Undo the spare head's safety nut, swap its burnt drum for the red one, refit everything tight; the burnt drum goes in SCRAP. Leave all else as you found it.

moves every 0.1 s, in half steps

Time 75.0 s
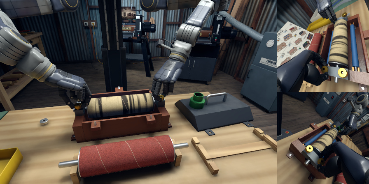C529 R447570353500600500589499545017t516530624i524563625m505563625r490543556l478542551e371500388 L522571367500600500566500575018t516469624i524436625m506437625r490457556l478458551e586484439

R499500503501462502500 L497500503500462500500e485452476
R498500501501460502500 L495500504500460500500
R498498501500458500500e543496474 L495500504500458500500
R499500503498458501500 L497500503500456500500
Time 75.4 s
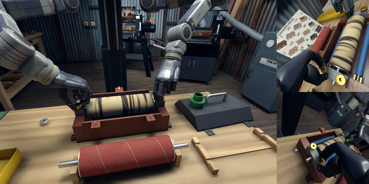C529 R447570353500600501571499570017t515530624i524563625m505563625r490543556l478542551e379501384 L522571367500600500541500591018t515469624i524436625m506436625r490457556l478458551e585483437

R501500502498458501500 L496500502500456500500
R498500501500450500500 L496500502500448500500e497566497
R498500501500424500500m500494498 L496500502500422500500e483576477
R500500500498402501500e595484468 L496500500500398500500
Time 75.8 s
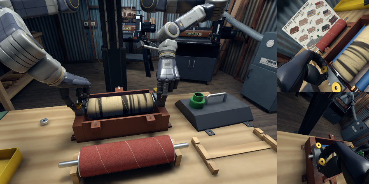C529 R448570353500600500535500594017t515530624i524563625m505562625r490543556l478542551e391500378 L522571368500600500499500600018t515469624i524436625m506436625r490457556l478458551e584498437

R501500502498394501500 L497500499500390500500
R501500502500394500500e580484484 L497500499500392500500e431566424
R501500502500404500500 L496500502502402499500
R501500502500424500500 L496500502502420499500e439538447
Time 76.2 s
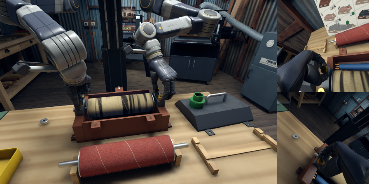C529 R448570353500600500460500591017t516530624i524563625m505562625r490543556l478542551e407496375 L521571367500600499429500570018t515470624i523437625m506437625r490457556l478458551e571512423

R501500502500458500500 L496500502502456499500
Re503516503 L499500503502486499500
R501500502500502500500t499513497i499492498m500495499 L499500503502500499500t503488497i499506499m500506498
R498500501500532500500t500505499i500497499m500498499 L498500501502530499500t501495499i500502499m500502499
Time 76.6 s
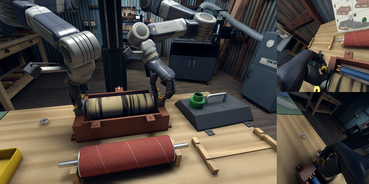C529 R448570353499600501444499583018t516530624i524563626m505563625r490543556l478542551e409498375 L521570367500600499417501556018t515470624i524436625m506437625r490457556l478458551e567514419

R498500501497566499500t500499500i500501500m500501500 L498500501501566502500t500501500i500499500m500499500
R499502503497590499500t501498500i499502500m500501500 L499500503501590502500t500502500i500498500m500498500e567456560
R499500503500604500500t501497500i499503500m500502500e436522514 L499500503502602499500t500502500i500497500m500497500
R496500502500608500500t501497500m500502500 L500500504502608499500
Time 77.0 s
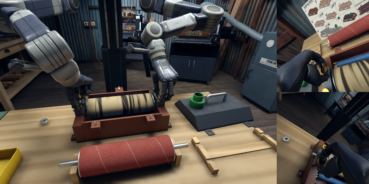C529 R448571353499600500503500600023t515528624i524566626m505565625r490543556l478542551e399502377 L521571367500600500465500594023t515473624i524434625m506434625r490457556l478458551e579505431

R495500502500606500500 L500498504501608502500i500499500e545422561
R497498503499584498500t500499500 L500496504499584503500m500499500r500501501l500501501
R497498503499558498500m500501500 L503496501498558501500r500501502e507432506
R499498503500546500500i500501500m500502500r500499502l500499501 L501500502501546502500t500501500m500499500
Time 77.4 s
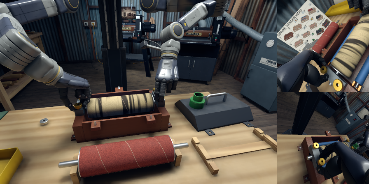C529 R447570353500600500562500578026t516526624i523567626m505566625r490543556l478542551e382506383 L521571368501600500528499596025t514473624i524433625m506433625r490458557l478459551e586489439

R498500501500544500500r500498504l500499503 L500500500501544502500i500499500r500500502l501500501
R498500501500542500500m501501500r500497505l500498503 L500498500498542501500l500500502e483436477
R499498503499540498500t499500500r500499506l501498506 L502496499498538501500r500500502l501501503e491472489
R498498505499538498500l501499504 L500498500500538500500r500500503l501501504e505522506
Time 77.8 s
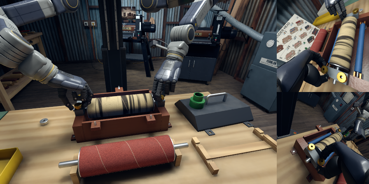C529 R447570353500600501584500554027t516526624i523568626m506568625r490540561l478540555e374509389 L522571367500600500557500582027t514474624i524432625m506432625r490458559l478460553e583477435

R500498504500536500500r500501504 L499498503500538500500t501501500r500500504l501501504
R499500503500536500500r500500502l500500502 L497498503500538500500l500501504
R499500503500536500500r500500502e476498520 L499500503500538500500r500500502l500501503
R499500503500538500500r500499501 L499500503500540500500r500500502l500500502
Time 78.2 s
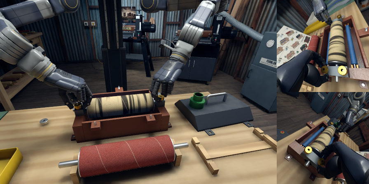C529 R447571353500600501596500528027t515526624i523568626m506568625r490541565l478540558e367510394 L522571367501600500578499563027t515474624i524432625m506432625r490458563l478461558e586489439

R499500503498556501500r500499501l501500501 L501498502500558500500r500500502
R499500503498576501500e457484535 L501500502500578500500e480556470
R499498503500582500500 L498500501498582501500i500499500r500501501
R499498503500576500500 L498498501498576501500r500501501e466522443
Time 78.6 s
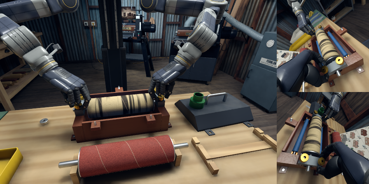C529 R447571353499600500597501478027t515526624i523568626m506568625r490540566l479539559e359506400 L522571367500600500599500516028t515474624i524432625m506432625r490459565l478461559e582501434

R500498504499570498500e485494516 L498498501500570500500
R502498505501568497500e494552527 L501500502500570500500r500501501
R502500505502572499500e511598534 L499500503499574498500
R500498500498578501500 L498498501499576498500
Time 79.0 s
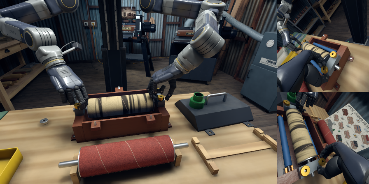C529 R448571354500600501573501431027t515526624i523568626m506568625r490540566l479539559e358515406 L522571367500600500593500463028t515474624i524431625m506432625r490460566l478461559e574501422

R499498498498588501500 L500500500499584498500e435492428
R500500500501600502500 L501502502502598499500
R500500500499582503500 L499498503502582499500
R498498501498542501500 L499498503500540500500
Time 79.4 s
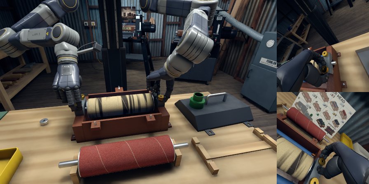C529 R448570354501600500516500401027t515526624i523568626m506568625r490540566l479539559e368529405 L521571367500600501551501414028t515474624i524431625m506432625r490460566l478461559e560500408

Le492516497
R501500506501514502500t500504500i500494500m500495500 L502498504499514498500t500497500i500504500m500504500
R502500504501554502500 L500500504499554498500
R502502499501588502500i500497500m500498500e590534462 L498500501499588498500i500504500m500504500e446482463
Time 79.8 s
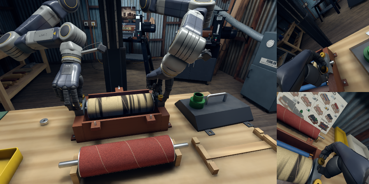C529 R448570354501600500492500400022t515528624i524565626m507566626r490540566l479539559e375533403 L522570367500600500531500405023t515472624i524434625m506435625r490460566l478461559e557501406

R501502502501592502500t500504500i500500499m500500499 L498500501500592500500t500497500i500504500m500504500
R500500504501566502500t501501500i500497499m500498499 L500498500500566500500i500499500m500499500
R500500504501500502500t502508498i499493498m500494498r500500499l500500499e503498497 L501498502500500500500t500497501e494498496
R501500502500440500500t502513496i499490498m499491497r500500497l500500497e439480516 L501500502499438498500t500498499i499504499m500503499e519510513
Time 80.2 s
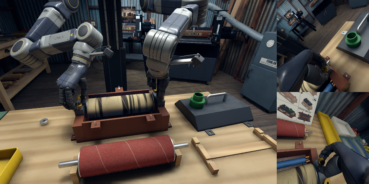C529 R448571353500600500454500411020t515529624i524564626m507565625r490540566l479539559e386537399 L521570367500600500491500400022t515471624i524433626m506435625r490460566l478461559e551499402

R499498503500408500500t502516495i498489497m499491497 L502500504500406500500t501492497i499508498m500507498r500500497l501500498
R500498504500394500500t501517495r500500497e402456540 L502500504498394501500t501489496i499509498m500509497e560522541
R500500504500390500500t500516495r500500497l501501498 L502498504498390501500t501490498i499506499m500506498r500500497l501499497
R500500504499394498500l501501498e423432524 L502498504500394500500t501489497i499506498m500506498r500500497
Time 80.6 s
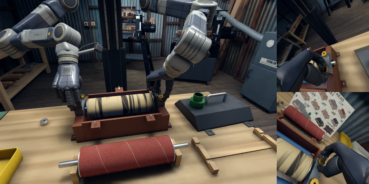C529 R447571353499600501528501404018t516530624i524563626m505563625r490540562l479540556e366528406 L521571367501600500562499422019t515470624i524436625m506437625r490460563l479461557e563503411

R500500504501406497500r500500497l500501498 L502498504501406502500t502487496i499507498r500500497l501500498
R499500503502418499500 L502498504499418503500t502485495m500507497r500500497l500500498
R499500503502422499500i499489497r500501497l500500498 L502498504498422501500r500500497l500500498
R499500503500424500500 L502498504500424500500t503485496m500508497l500500498e541510563
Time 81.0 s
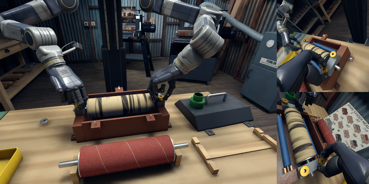C529 R447571353499600501581501441018t516531624i524563626m505563625r490540559l479541554e358513405 L522571367500600500597500477018t514469623i524436625m506437625r490460560l479460554e576509427

R498500501499426498500t500515495r500501498l500501498 L500498504500426500500t503486496r500499497l500499498
R498500501502422499500 L500498504500422500500
R498500501502414499500 L500498504500414500500e532490562
R499498503500412500500r499501499l500500499 L500498504499414498500r500499499l500499499
